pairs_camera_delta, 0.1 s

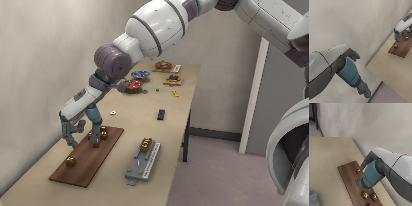R -212 112 703, 2 89 46, -93 19 -32, 18, tips 22 32 153, 23 85 155, 8 54 92. L -307 117 329, 1 89 46, 77 29 -56, 119, tips 21 14 152, 30 -130 154, 6 -130 154. Camera 519, -1 -89 -46

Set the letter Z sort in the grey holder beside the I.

R: position x=-20 y=+3 z=-2 rotation rx=+0.6 ry=+14.0 rz=+8.3 grip=+1 thumb thumb_x=+0 thumb_y=+0 thumb_z=+0 index index_x=+0 index_y=-1 index_z=+0 middle middle_x=+0 middle_y=+0 middle_z=+0 | L: position x=+0 y=-1 z=+0 rotation rx=+0.1 ry=+0.0 rz=+0.0
